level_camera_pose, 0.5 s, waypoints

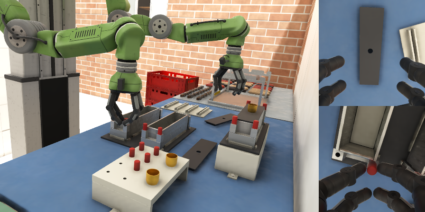R -87 247 694, 0 100 0, 98 0 -19, 14, tips 18 -15 146, 18 15 146, -18 9 144, -18 -8 144. L 307 184 1004, 0 100 0, -69 0 72, 71, tips 19 44 146, 18 -44 147, -18 -43 147, -18 44 146. Base. Camera 325, 2 27 96, 100 -8 0
R478562424500600500598500481014t500500500i500500500m500500500r500500500 L577546501500600500431500572071t500500500i500500500m500500500r500500500 B500500500

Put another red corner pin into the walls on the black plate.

R480550411501600500591500458028t500492500i500508500m500512502r500486502 L577546501500600500431500572072t500501500 B499501500
